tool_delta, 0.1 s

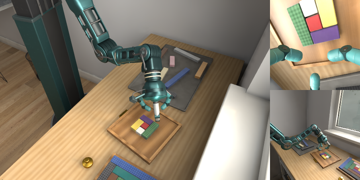R 87 652 528, 14 98 -13, -1 14 99, 48, tips 0 -32 137, 28 16 137, -28 16 136. Base. Camera 1473, 0 70 71, 100 0 0

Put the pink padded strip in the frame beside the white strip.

R482554487510489478501t500500500i500500500m500501500 B500500500
